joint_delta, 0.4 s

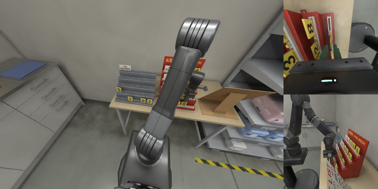R joints 24 39 92 0 49 66, 467 -252 106, 0 0 -100, -100 -1 0, 18. Torso joints 460. Base. Camera -89 13 702, 67 12 -73, 18 -98 0

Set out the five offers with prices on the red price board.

R444410503500588556500 B500500500
